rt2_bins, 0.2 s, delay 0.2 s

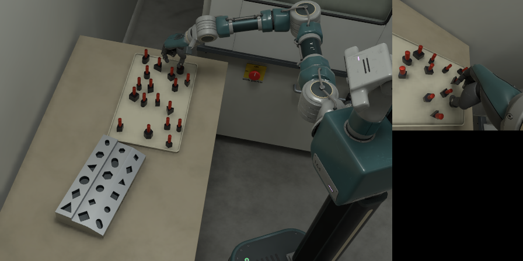R 307 -673 893, 0 0 -100, 71 -70 0, 19, tips 15 22 124, 15 69 125, 6 44 75, -10 40 66, -22 39 60. Base. Camera 803 566 2213, -28 -55 -79, -94 34 10

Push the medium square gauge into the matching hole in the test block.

0 128 128 128 128 128 128 219 128 131 127 128 124 127 128 129 127 128 128 128 128 128 128 128 128 128
